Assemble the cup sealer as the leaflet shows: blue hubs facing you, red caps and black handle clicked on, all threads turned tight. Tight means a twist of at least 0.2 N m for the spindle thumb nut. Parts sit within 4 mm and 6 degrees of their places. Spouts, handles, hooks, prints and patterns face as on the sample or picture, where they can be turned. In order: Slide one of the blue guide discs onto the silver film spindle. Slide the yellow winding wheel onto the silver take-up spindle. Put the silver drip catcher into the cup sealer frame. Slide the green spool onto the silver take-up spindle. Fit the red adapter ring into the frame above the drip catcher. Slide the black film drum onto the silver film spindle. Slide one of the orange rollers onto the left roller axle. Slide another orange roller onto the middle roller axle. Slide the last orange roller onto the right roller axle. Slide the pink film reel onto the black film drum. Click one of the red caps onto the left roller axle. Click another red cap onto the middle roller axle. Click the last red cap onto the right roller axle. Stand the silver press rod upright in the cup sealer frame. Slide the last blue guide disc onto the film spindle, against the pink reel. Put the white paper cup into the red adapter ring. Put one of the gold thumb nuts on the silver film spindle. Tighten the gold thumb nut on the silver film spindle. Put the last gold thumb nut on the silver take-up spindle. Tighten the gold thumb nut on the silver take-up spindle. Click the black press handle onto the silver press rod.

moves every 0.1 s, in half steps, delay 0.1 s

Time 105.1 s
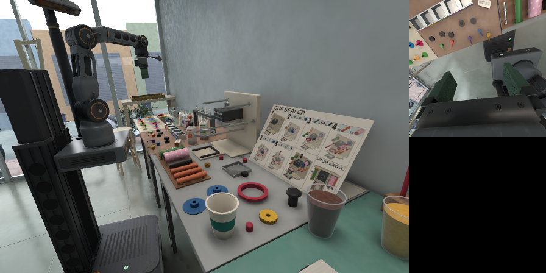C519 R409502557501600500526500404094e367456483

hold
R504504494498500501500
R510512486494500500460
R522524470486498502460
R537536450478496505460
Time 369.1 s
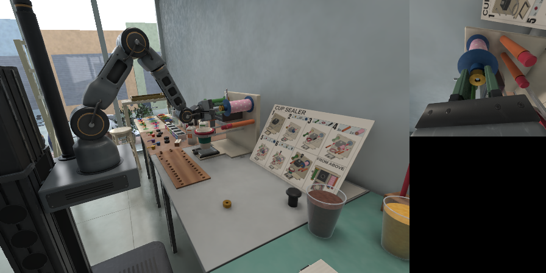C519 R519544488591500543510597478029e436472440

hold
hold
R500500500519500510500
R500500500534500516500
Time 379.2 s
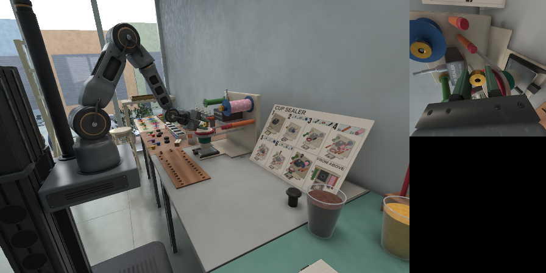C519 R498562494583538540478589460029e426469445

R482456595491492465500
R476456594491492465500
R474458592489494465500
R471460588490496467500
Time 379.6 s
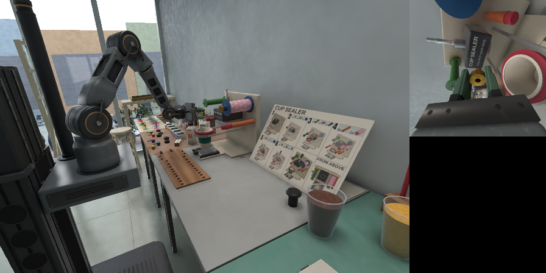C519 R493552515589518542504589454029e422473455

R472464580492498471500
R482472565493498477500
R493480551494498483500
R502488534497500490500
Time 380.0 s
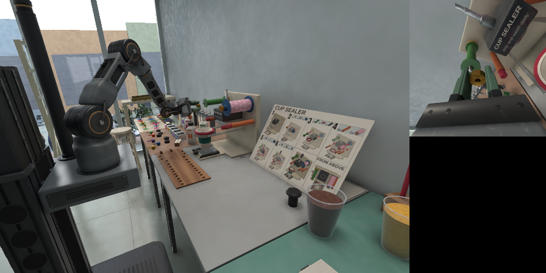C519 R488545531590502543522583449029e420478462

R507494519499500496500
R507498507
hold
hold
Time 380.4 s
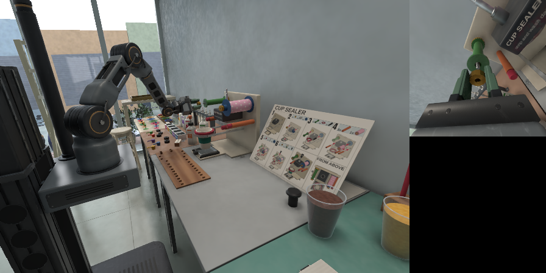C519 R489544535591499542525582448029e421479463

hold
hold
R506500503
R513500504
R517500506
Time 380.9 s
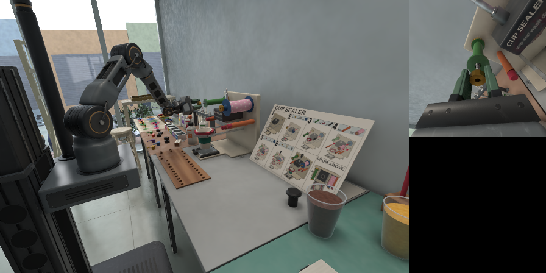C519 R490544536591500543525582448029e421480463

R517498506
R517500506
R515500506
R513500506
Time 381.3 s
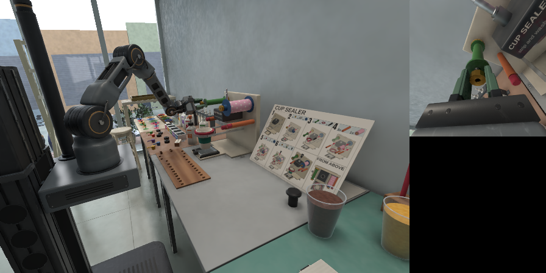C519 R494544537591499542525582448029e423481464

R511500505
hold
hold
R504500503541500519500
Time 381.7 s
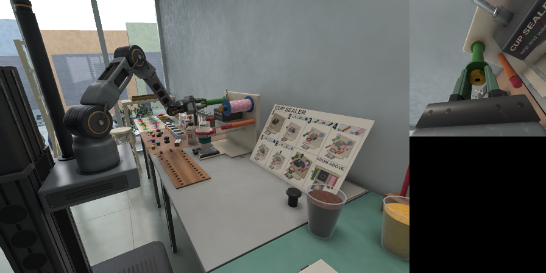C519 R495544537591499543525582448029e423481464

R504500503582500538500
R504500503596498544500
R504500503598500544500
R504500503598500544500
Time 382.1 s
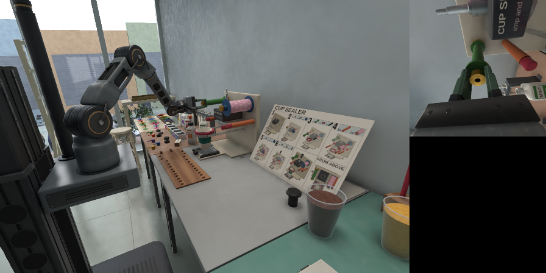C519 R495543537591499543496599511029e423481464

R504500503601500545500
R504498503601500545500
R504498503598500544500
R504498503598500544500
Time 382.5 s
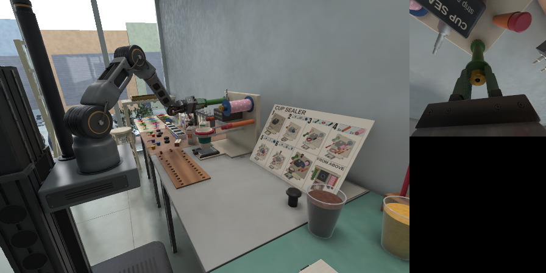C519 R495543537591500542469567567029e423481464

R504498503598500544500
R504498503601500545500
R504500503592500543510
R504500503558500525507
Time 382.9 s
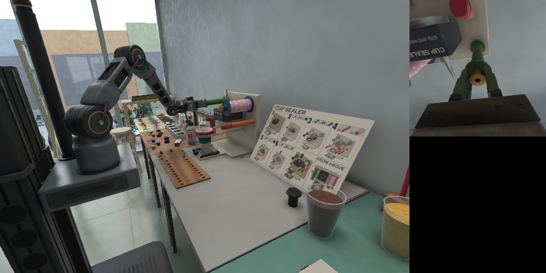C519 R495543537591500542458484589029e423481464

hold
hold
R504500501498500500500
hold
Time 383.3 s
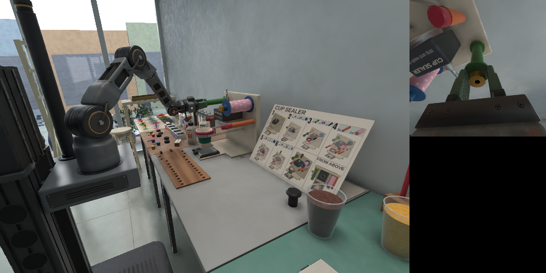C519 R495543538591499542459476588036e424482464

hold
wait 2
R500500498468500484500
R500500498433500468500
R500500500419500464500
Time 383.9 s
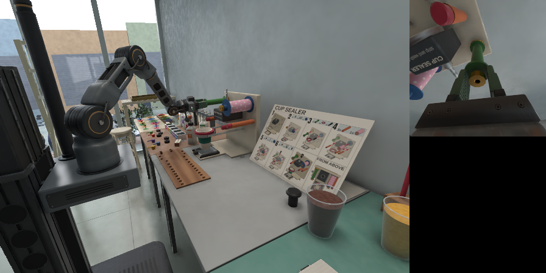C519 R495543538590499543457494590036e424482464

R500500500416500462500
R500500500416500462500
R500500500418500462500
R500500500418500462500
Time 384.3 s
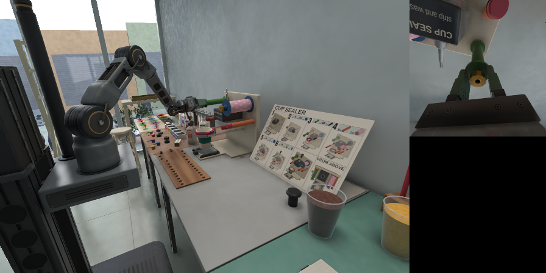C519 R495543538590499543466560573036e424482464

R500500500416500462500
R500500500416500462500
R500500500416500462483
R500500500416500462500
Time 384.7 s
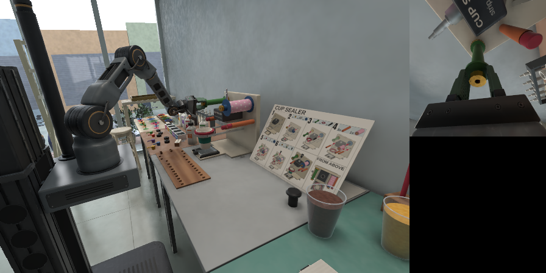C519 R495543538590499543491597521036e424482464

R500500500423500466500
R500500500453500478500
R500500500483500492500
hold
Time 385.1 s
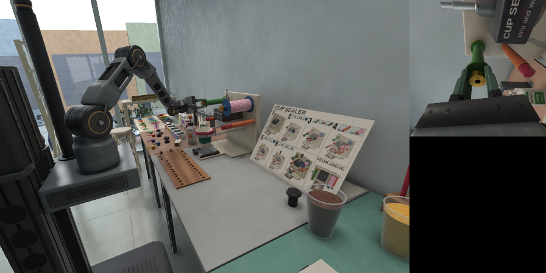C519 R495544538590499543512597477028e424482464

R500500500506500503500
R500500500536500515500
R500500500568500529500
R500500500582500538500
